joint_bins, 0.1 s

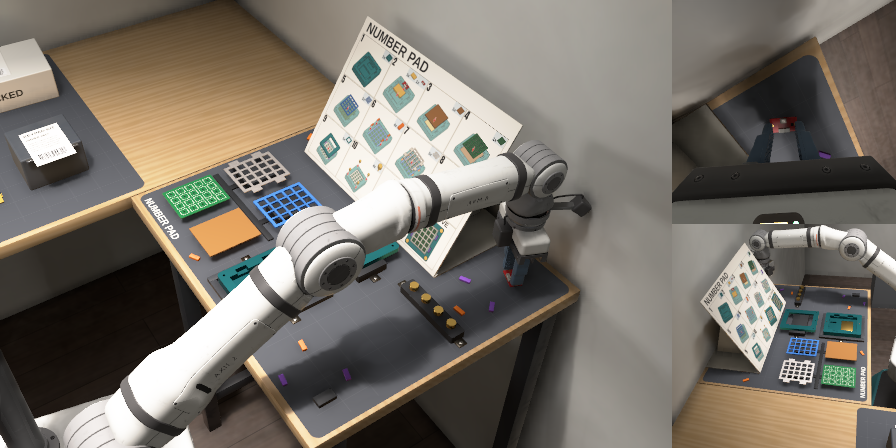R joints -7 50 47 0 83 20, 756 88 22, 0 0 -100, -22 -98 0, 29. Torso joints 252. Camera 134 -634 985, 27 67 -69, 93 -38 0

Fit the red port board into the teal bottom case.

128 128 129 128 127 128 60 128
